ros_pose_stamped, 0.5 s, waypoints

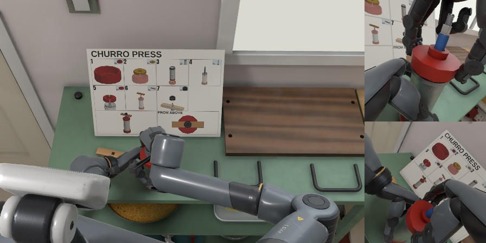R 470 61 167, 0 -1 -100, 79 62 0, 62, tips 17 8 124, 27 86 125, 6 85 124, -14 43 56. L 471 52 78, 3 -79 -62, -100 -3 0, 92, tips 17 8 123, 28 -101 125, 6 -101 125, -13 -40 69. Base. Camera -59 -193 1223, 52 16 -84, 31 -95 0
right_pose: {position: {x: 0.4704, y: 0.0612, z: 0.1673}, orientation: {x: 0.437, y: 0.899, z: -0.002, w: 0.002}}
right_gripper: {position: 0.0615}
right_thumb: {thumb_x: 0.0166, thumb_y: 0.0075, thumb_z: 0.1236}
right_index: {index_x: 0.0271, index_y: 0.0859, index_z: 0.1247}
right_middle: {middle_x: 0.0056, middle_y: 0.0852, middle_z: 0.1244}
right_ring: {ring_x: -0.0136, ring_y: 0.0430, ring_z: 0.0564}
left_pose: {position: {x: 0.4714, y: 0.0519, z: 0.0779}, orientation: {x: 0.644, y: -0.627, z: 0.315, w: 0.304}}
left_gripper: {position: 0.0922}
left_thumb: {thumb_x: 0.0166, thumb_y: 0.0080, thumb_z: 0.1233}
left_index: {index_x: 0.0285, index_y: -0.1005, index_z: 0.1250}
left_middle: {middle_x: 0.0056, middle_y: -0.1008, middle_z: 0.1247}
left_ring: {ring_x: -0.0130, ring_y: -0.0395, ring_z: 0.0689}
base: {forward: 0.0000, left: 0.0000, turn_left: 0.000}

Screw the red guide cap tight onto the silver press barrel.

right_pose: {position: {x: 0.4705, y: 0.0613, z: 0.1672}, orientation: {x: 0.435, y: 0.900, z: -0.001, w: 0.001}}
right_gripper: {position: 0.0465}
right_thumb: {thumb_x: 0.0191, thumb_y: 0.0356, thumb_z: 0.1196}
right_index: {index_x: 0.0261, index_y: 0.0729, index_z: 0.1237}
right_middle: {middle_x: 0.0056, middle_y: 0.0733, middle_z: 0.1225}
right_ring: {ring_x: -0.0133, ring_y: 0.0415, ring_z: 0.0578}
left_pose: {position: {x: 0.4708, y: 0.0499, z: 0.0766}, orientation: {x: 0.643, y: -0.628, z: 0.315, w: 0.305}}
left_gripper: {position: 0.0916}
left_thumb: {thumb_x: 0.0167, thumb_y: 0.0086, thumb_z: 0.1234}
left_index: {index_x: 0.0287, index_y: -0.0995, index_z: 0.1249}
left_middle: {middle_x: 0.0056, middle_y: -0.1013, middle_z: 0.1249}
left_ring: {ring_x: -0.0130, ring_y: -0.0409, ring_z: 0.0687}
